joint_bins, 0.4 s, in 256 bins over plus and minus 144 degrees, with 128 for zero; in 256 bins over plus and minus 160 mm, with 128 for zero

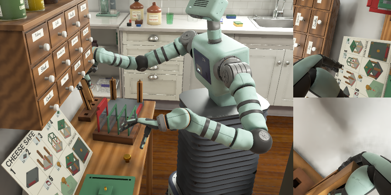R joints 67 27 -16 70 54 -112 78, 686 -225 905, -6 3 -100, 93 -36 -6, 39, tips 13 15 105, 18 70 107, 4 62 105. L joints 9 61 4 122 48 -40 6, 542 351 939, 69 15 -70, -64 58 -50, 81, tips 13 10 103, 18 -89 104, 3 -90 105. Torso joints 192. Base. Camera 711 1263 1583, -22 -86 -45, -97 24 0

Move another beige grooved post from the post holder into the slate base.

128 128 128 128 128 127 128 63 128 129 128 127 121 127 128 128 128 128 128 128 128 128 128 128 255 128 128 128 128 128 128 128 128 128 128 128 128 128
